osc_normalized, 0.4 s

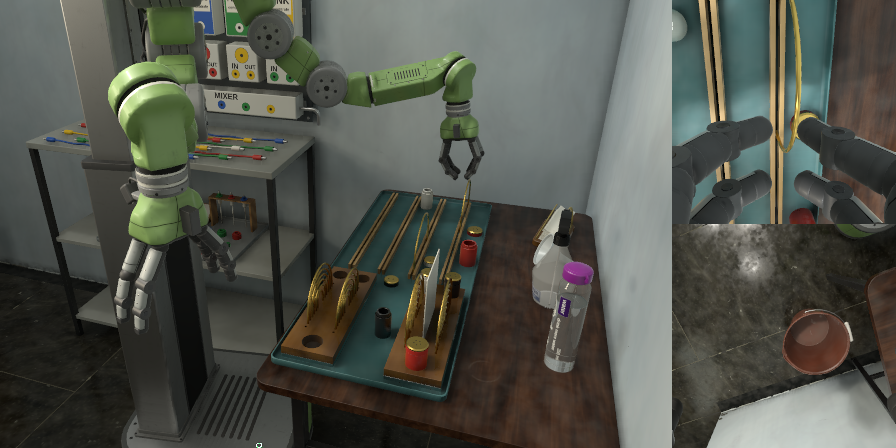R 202 -535 275, 0 0 -100, 48 88 0, 126, tips 18 -74 147, 18 74 147, -18 74 147, -18 -74 147. L 608 266 155, 15 -3 -99, 97 -18 15, 14, tips 18 15 146, 18 -15 146, -18 -15 146, -18 15 147. Base. Camera 511 -1138 698, -14 88 -45, 99 16 -1

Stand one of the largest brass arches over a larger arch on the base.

[0.000, 0.000, 0.000, 0.000, 0.000, 0.000, -1.00, 0.000, 0.000, 0.000, 0.000, 0.000, 0.000, 0.000, 0.000, 0.000, 0.000, 0.000, 0.000, 0.094, 0.157, -0.180, 0.000, 0.000, 0.000, 0.77, 0.000, 0.000, 0.000, 0.000, 0.000, 0.000, 0.000, 0.000, 0.000, 0.000, 0.000, 0.000, 0.000, 0.000, 0.000]
